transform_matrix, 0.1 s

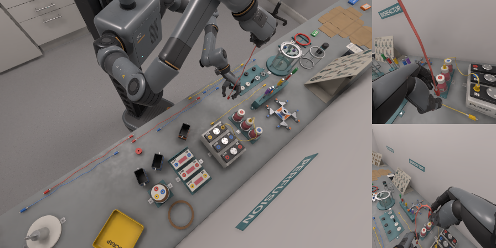R 586 -21 1374, 0 42 -91, 100 -1 -1, 0, tips 17 42 123, 25 62 127, 6 38 117, -14 43 56. L 596 31 960, 14 -41 -90, -95 -30 -1, 32, tips 17 -22 123, 26 -71 124, 6 -71 125, -13 -40 67. Base. Camera 580 -574 1780, -13 38 -92, 89 45 6
right matrix: 0.010 1.000 -0.003 0.586 0.908 -0.008 0.418 -0.021 0.418 -0.007 -0.908 1.374; gripper: 0.000; thumb: 0.017 0.042 0.123; index: 0.025 0.062 0.127; middle: 0.006 0.038 0.117; ring: -0.014 0.043 0.056
left matrix: 0.266 -0.953 0.143 0.596 -0.862 -0.302 -0.407 0.031 0.431 -0.015 -0.902 0.960; gripper: 0.032; thumb: 0.017 -0.022 0.123; index: 0.026 -0.071 0.124; middle: 0.006 -0.071 0.125; ring: -0.013 -0.040 0.067
base: 0.000 0.000 0.000

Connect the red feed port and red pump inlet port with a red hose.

right matrix: 0.010 1.000 -0.003 0.587 0.908 -0.008 0.418 -0.021 0.418 -0.007 -0.908 1.374; thumb: 0.024 0.083 0.098; index: 0.022 0.020 0.103; middle: 0.006 0.030 0.111; ring: -0.013 0.043 0.056
left matrix: 0.272 -0.952 0.141 0.596 -0.860 -0.306 -0.408 0.030 0.432 -0.011 -0.902 0.960; gripper: 0.024; thumb: 0.017 -0.027 0.123; index: 0.026 -0.067 0.124; middle: 0.006 -0.066 0.125; ring: -0.013 -0.040 0.066
